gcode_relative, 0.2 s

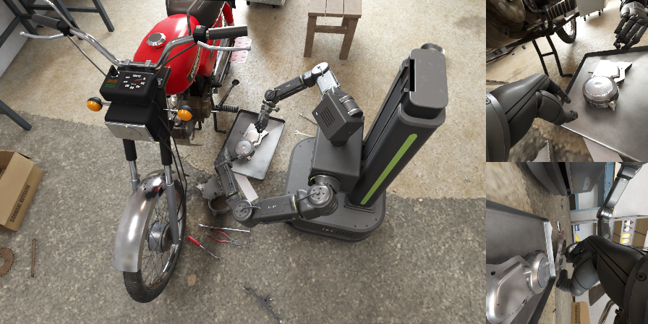R 439 -277 127, 56 42 -72, -34 90 26, 8, tips 15 25 91, 15 54 91, 6 36 62, -8 33 56, -18 33 50. L 527 -72 147, -22 -24 -94, -62 78 -5, 9, tips 13 -24 105, 13 -55 105, 6 -37 62, -8 -34 56, -18 -32 50. Base. Camera 175 650 1551, 18 -44 -88, -97 -24 -7

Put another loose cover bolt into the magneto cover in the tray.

T1 G91 G1 X11.3 Y-3.7 Z-7.3 A-2.6 B6.1 C-4.4 S8.0
T2 G91 G1 X1.8 Y1.9 Z2.1 A-0.4 B-0.2 C-1.3 S9.2
